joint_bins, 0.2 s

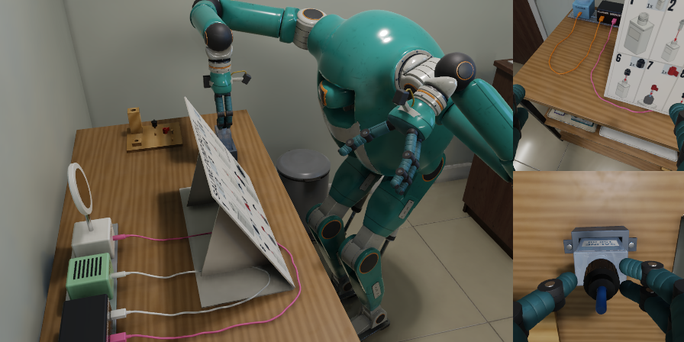R joints 114 64 -72 116 100 -91 2, 448 -124 923, 2 0 -100, 25 97 0, 38, tips 0 -28 145, 12 27 147, -12 27 147. L joints 7 68 68 141 -102 94 -60, 393 434 1056, 79 4 -61, 3 -100 -3, 126, tips 0 75 145, 12 -74 147, -12 -74 147. Torso joints 388. Base. Camera 932 1006 1542, -39 -74 -55, -88 47 -2

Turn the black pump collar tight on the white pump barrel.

125 129 132 129 126 128 48 77 128 128 128 128 128 128 128 128 128 128 128 128 128 128 128 128 255 128 128 128 128 128 128 128 128 128 128 128 128 128
